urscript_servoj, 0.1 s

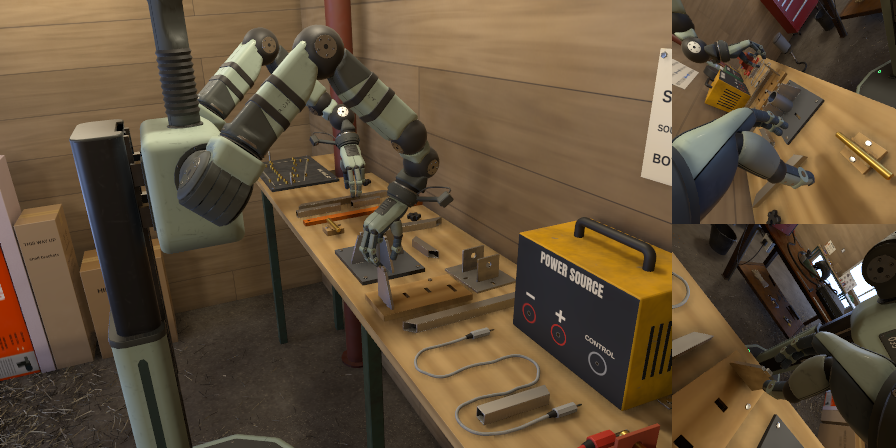R joints 138 -12 -10 104 -28 -70 -167, 381 -199 111, 0 0 -100, -99 -11 0, 28, tips 13 19 105, 19 60 105, 5 60 105, -8 34 56. L joints 138 17 -9 99 -40 -44 -85, 464 198 126, 0 0 -100, 7 100 0, 66, tips 13 0 105, 20 -79 105, 5 -79 106, -8 -34 55. Torso joints 728. Base. Camera -7 -1084 572, 29 88 -37, 94 -33 -6
servoj([2.4147, -0.2152, -0.1669, 1.8203, -0.4892, -1.2162, -2.9183]) # right
rq_move(166) # right
set_thumb([0.013, 0.019, 0.105]) # right
set_index([0.019, 0.060, 0.105]) # right
set_middle([0.005, 0.060, 0.105]) # right
set_ring([-0.008, 0.034, 0.056]) # right
servoj([2.4145, 0.2927, -0.1497, 1.7320, -0.7007, -0.7607, -1.4769]) # left
rq_move(46) # left
set_thumb([0.013, 0.000, 0.105]) # left
set_index([0.020, -0.079, 0.105]) # left
set_middle([0.005, -0.079, 0.106]) # left
set_ring([-0.008, -0.034, 0.055]) # left
set_torso([0.728])
set_base([0.000, 0.000, 0.0000])

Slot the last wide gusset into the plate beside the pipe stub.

servoj([2.4105, -0.2158, -0.1684, 1.8192, -0.4888, -1.2134, -2.9198]) # right
set_thumb([0.013, 0.020, 0.104]) # right
set_middle([0.005, 0.059, 0.105]) # right
set_ring([-0.008, 0.033, 0.056]) # right
rq_move(45) # left
set_ring([-0.008, -0.033, 0.055]) # left
